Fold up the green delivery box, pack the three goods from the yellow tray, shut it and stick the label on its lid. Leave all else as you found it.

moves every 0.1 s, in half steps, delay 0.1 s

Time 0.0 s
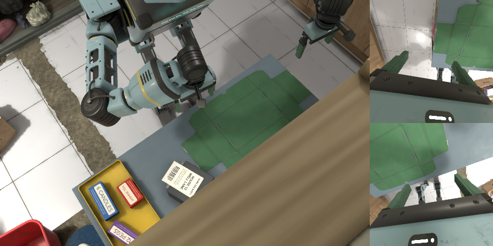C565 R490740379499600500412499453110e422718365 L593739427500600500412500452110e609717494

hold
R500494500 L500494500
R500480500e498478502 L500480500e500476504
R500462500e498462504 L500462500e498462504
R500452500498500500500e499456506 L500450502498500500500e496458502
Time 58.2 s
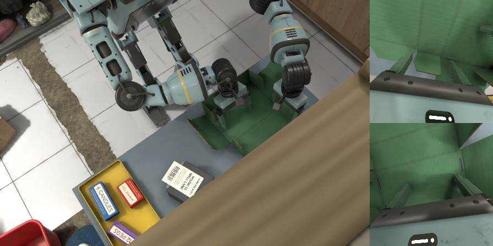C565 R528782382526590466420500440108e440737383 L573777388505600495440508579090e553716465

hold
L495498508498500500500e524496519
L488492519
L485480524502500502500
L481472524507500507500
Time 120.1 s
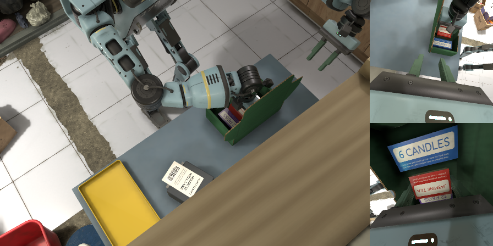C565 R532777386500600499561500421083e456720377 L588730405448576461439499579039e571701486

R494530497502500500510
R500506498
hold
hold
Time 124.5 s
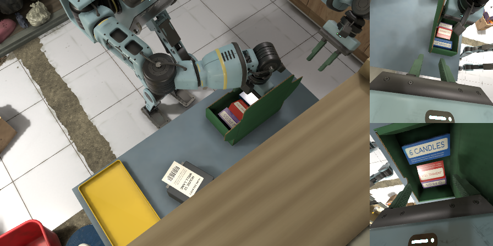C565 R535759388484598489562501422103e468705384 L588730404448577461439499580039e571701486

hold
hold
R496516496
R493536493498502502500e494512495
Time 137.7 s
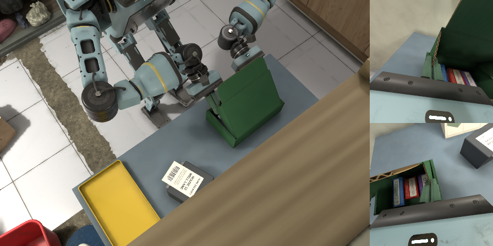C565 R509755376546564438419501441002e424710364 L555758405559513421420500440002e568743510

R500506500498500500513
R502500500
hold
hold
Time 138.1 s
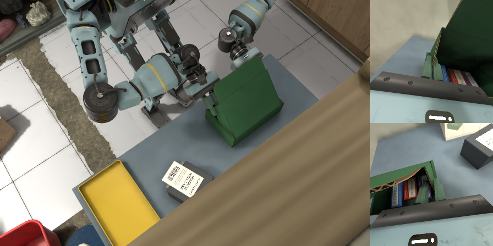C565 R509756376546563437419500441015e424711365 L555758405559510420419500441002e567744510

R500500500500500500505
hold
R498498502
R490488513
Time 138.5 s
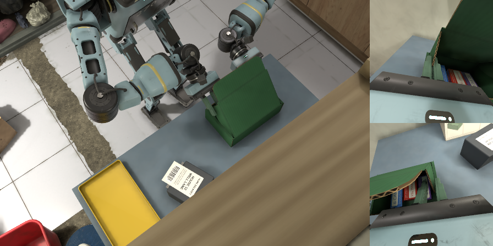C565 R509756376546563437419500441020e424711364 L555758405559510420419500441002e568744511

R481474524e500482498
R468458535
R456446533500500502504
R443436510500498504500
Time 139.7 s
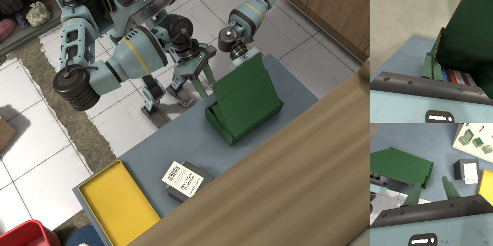C565 R504722381538586464469475408062e417685364 L554758405559510420419500441002e568744511

R574486524510440521508e555488514
R577494529512438517500
R577496529512438517509
R577498529512438519500
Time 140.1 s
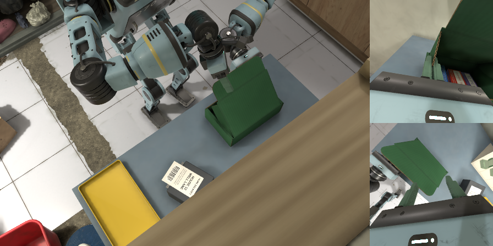C565 R521720387535593489517482403079e431685368 L554758405559510420419500441002e567744511

R577498531510440517506
R569506530510444515500
R558516525509456511500
R546532523503476506500
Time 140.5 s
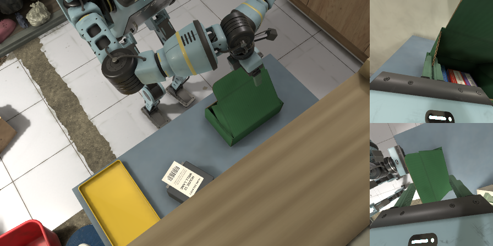C565 R536721393524597509556494417085e450687377 L555758405559510420419500441002e568744511

R536548522500492502500
R523556525e519520510
R511558523
R500562520 L504506500504498502500
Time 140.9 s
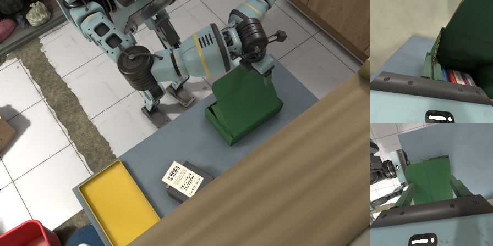C565 R541732398522597510559495419085e455691380 L555759405558510419419500441002e567743511

R497570512
R505572494
R514570479
R519554472
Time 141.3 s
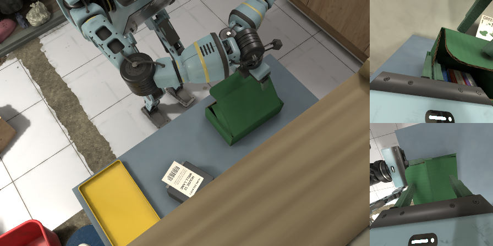C565 R542745398522597511559496420085e455699379 L555759405559511420419500441002e567743511

R517534478
R503508494
R491490511
R484480516e487482488
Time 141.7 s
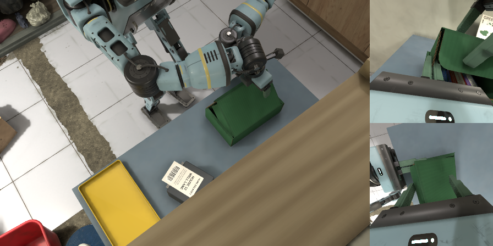C565 R542748398522597511559496420085e455701379 L555759405559512420419500441002e567743511

R484482516 L500502500
R491490509
hold
R500500500
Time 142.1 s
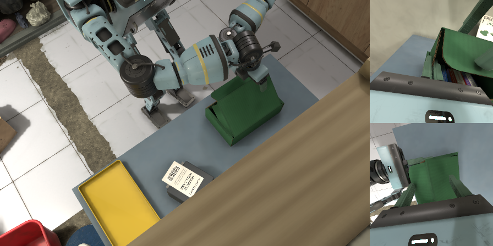C565 R540745400522597510559495419085e454698378 L555759405559512420419500441002e568744511

hold
L500502500500500500514
L500502500500500500505
L500502500500500502510
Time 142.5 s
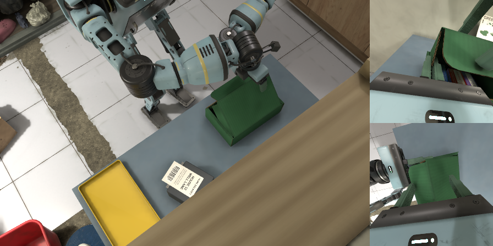C565 R540745400522597510559495419085e454698378 L555759405559512420419500441005e568744511

hold
hold
hold
L500500500500500500505
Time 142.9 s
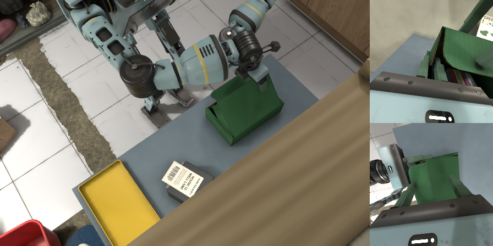C565 R540745400522597510559495419085e454698378 L555759405559512420419499441015e568744511

hold
L498498502
L490496515
L482496532502500500500
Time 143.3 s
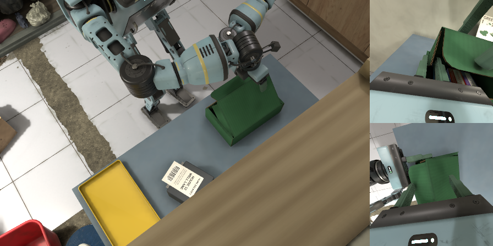C565 R540745400522597510559495419085e454698378 L554759406559512420419499441020e568744511

L476494550504502502500e509496531
L488492557509504509515e517486544
L529494544522506521500e525472563
L570498526533508530524
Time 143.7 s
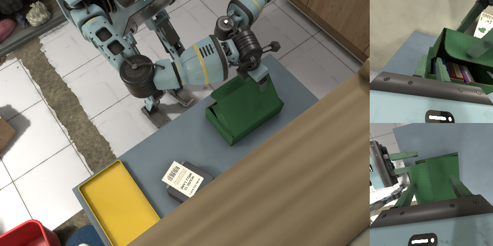C565 R540745400522597510559495419085e454698378 L553758417555524420418498443035e571741521

L580504507536508534500
L573514492538506537500
L565520475542506537512
L561526461544508537500
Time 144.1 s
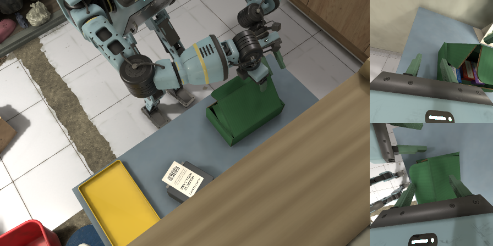C565 R540745400522597510559495419085e454698378 L570760416540558429416492446060e577727525

L554528452542508539513e503472436
L548528453540506537500e496482427
L541526456539506533500
L538520462533504528513
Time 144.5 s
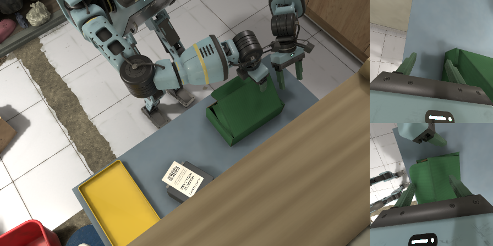C565 R540745400522597510559495419085e454698378 L581766405518584449417485446073e577722510

L532518467527504525500
L527516473524504521500
L529512473522502519500
L523514472520502518504
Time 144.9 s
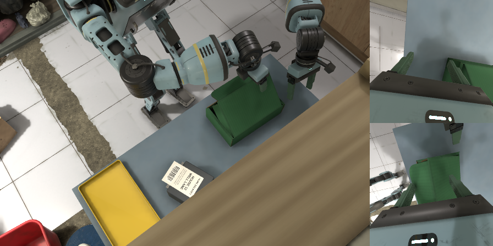C565 R540745400522597510559495419085e454698378 L588769399501594466418481445086e571719493

L510516469519502514500
L496516467515502512500
L478516467509500507500
L463518468
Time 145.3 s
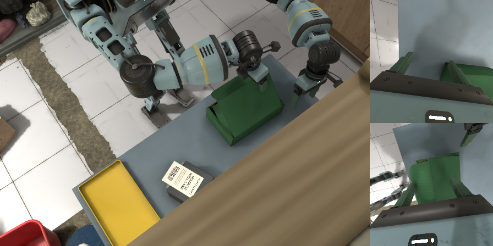C565 R540745400522597510559495419085e454698378 L586773392490597476420479445090e561716475

L461518471
L466514476
L479508486
hold
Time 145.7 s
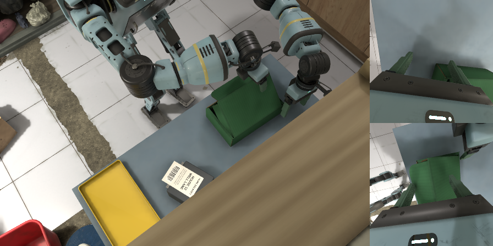C565 R540745400522597510559495419085e454698378 L579776387491597477420479444090e557718471

L500500498
hold
hold
L495500506500502500500
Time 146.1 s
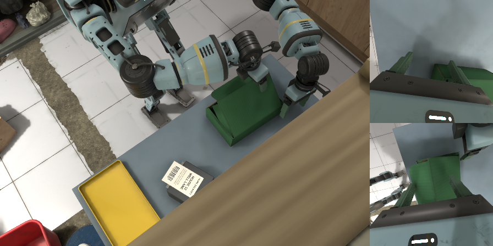C565 R540745400522597510559495419085e454698378 L579776387491597477420479444090e556718471

R500502498 L493500511500504500500
R505510494500502500500 L495502509
R507520489500506500500
R510526487
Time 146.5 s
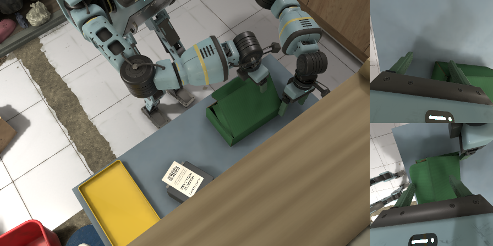C565 R541747399522597510557495418085e454699378 L578776388491597477419479446090e559719474

R509528489
R509530491498502498500
R507530493
R505532494
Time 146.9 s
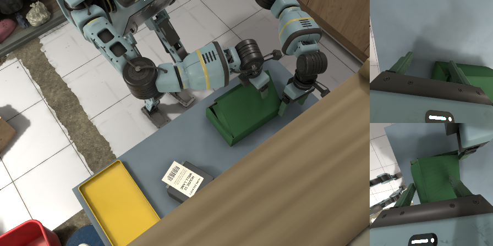C565 R542753397523597510556495417085e455703379 L578776388491597477419479446089e559719474

R505534494
R502534496
R500534498
R498534500
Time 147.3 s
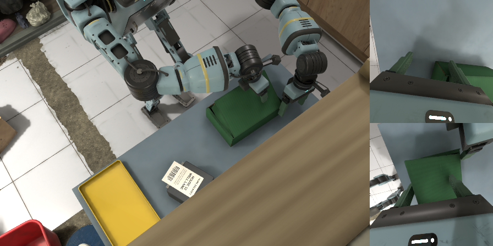C565 R543758397524597509556494417086e454706379 L578775388491597477419479446089e558719474

R498534502502500502509
R495528506504500504500
R493520507505500507518
R493512509508500505500
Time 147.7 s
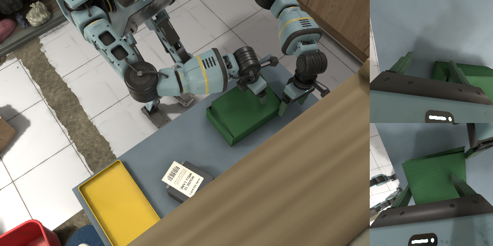C565 R542762398523597509556494417104e454708379 L578776388491597477419479445090e558719474

R493508511508500505503e500498500
R493508511
hold
hold
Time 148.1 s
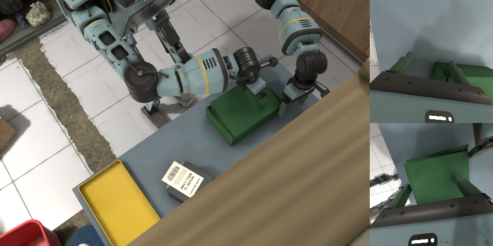C565 R541762399522597510556496417108e454707379 L578776388491597477419479446090e559719474

hold
R495512506509498507500
R495520508515498510500
R495526508515498510500
R497522506509498507500
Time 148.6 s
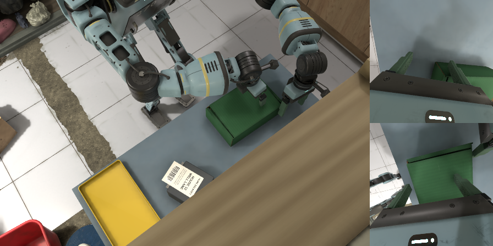C565 R541765399518597517557504418108e455709380 L578776388491597477419479446090e559719474

R497516506
R497516506504500504503
R498516504506500505500
hold
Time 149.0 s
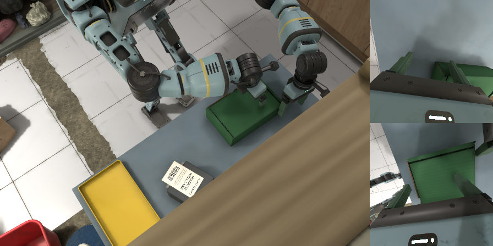C565 R541765400518597517557504418110e455709380 L578775388491597477419479446090e559719474

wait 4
L502502498
hold
L502502498
hold
hold
R498498504 L507488491
R496478502 L513472487
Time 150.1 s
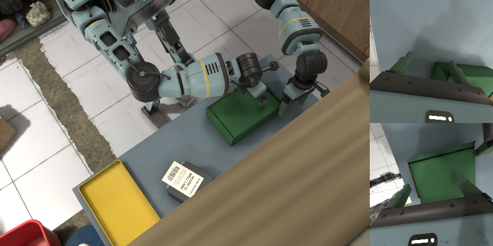C565 R541765400517597517557505418110e455709380 L579775388491597477419479446090e558718473

R485458492 L515442494
R466446478 L509422505498502500491e517458508
R442450459 L497422510492516495500
R422458443e423478451 L482442514485530492481
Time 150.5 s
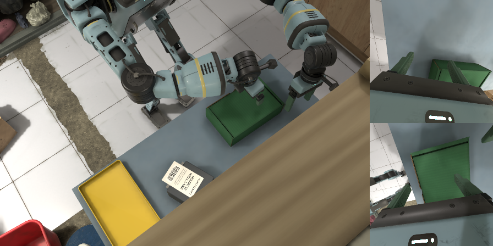C565 R533755395516597519557506418110e449705375 L580760387491596475416479450081e561711474

R413464436e411480452 L472460513479542492500
R411464436500498500494e410484458 L468472513475550491486
R409472431492496495500e402488463 L464478512471556491500
R410484427483492490487e393492470 L460482514471556489486
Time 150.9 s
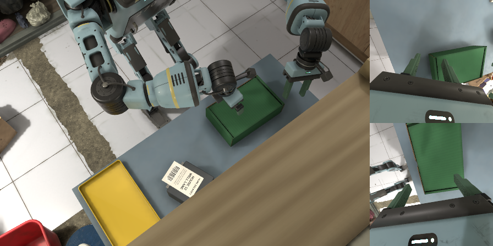C565 R514748381518597517558504419104e428702365 L573753390486591461403480488053e570714487

R410494423474490485500e386494477 L458478511471554489500
R410506423470488482491e377502484 L458484513473554491486
R410510423468488482500e378506492 L460484516473554491500
R412506424468488482491e377506504 L462480512473550491495
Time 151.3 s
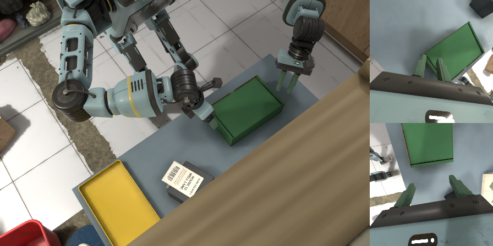C565 R494748364530595498563479426086e402701361 L565748393476583450405491531026e573718496

R410504421466488482500e371508516 L471486511481538492500
R412504424468488480491e376506526 L481488506487524494500
R410508425468486480500 L489500505494514499500
R412504426468486482491
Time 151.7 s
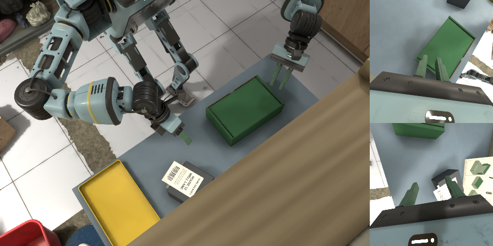C565 R474749347544587478565452441068e374703367 L560746395469579447414500551021e574720499

R414504428468488482500 L500498500500500500500
R419504432470490482496
R437502449477492485500
R460500465485494490500
